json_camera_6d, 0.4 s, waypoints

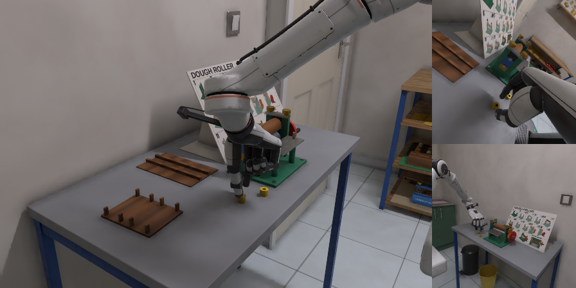R 69 100 936, -1 93 38, 51 -32 80, 15, tips 21 40 177, 28 92 178, 4 62 105, -14 57 94, -30 56 85. Base. Camera 496, 1 -93 -38
{"arm": {"position": [0.069, 0.100, 0.936], "rotation": [-0.862, -0.196, 0.467, 0.506, -0.324, 0.799], "gripper": 0.015, "thumb": [0.021, 0.040, 0.177], "index": [0.028, 0.092, 0.178], "middle": [0.004, 0.062, 0.105], "ring": [-0.014, 0.057, 0.094], "little": [-0.030, 0.056, 0.085]}, "base": [0.000, 0.000, 0.000]}

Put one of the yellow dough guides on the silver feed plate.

{"arm": {"position": [0.064, 0.123, 0.948], "rotation": [-0.863, -0.199, 0.465, 0.506, -0.323, 0.800], "gripper": 0.010, "thumb": [0.022, 0.046, 0.177], "index": [0.029, 0.091, 0.178], "middle": [0.001, 0.062, 0.106], "ring": [-0.014, 0.057, 0.094], "little": [-0.030, 0.055, 0.085]}, "base": [0.000, 0.000, 0.000]}
